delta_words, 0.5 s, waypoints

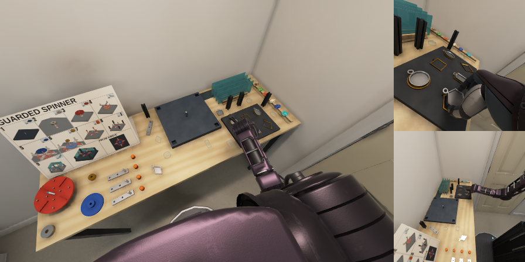R 241 659 400, -7 98 16, 90 -1 43, 21, tips 13 17 105, 12 63 105, 6 37 55, -8 36 48, -18 35 44. Base. Camera 1553, 0 85 53, 100 0 0

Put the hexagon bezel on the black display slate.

R down 11 ccw 1 close 15t501507499i501492499m500500500r500500499l500500500
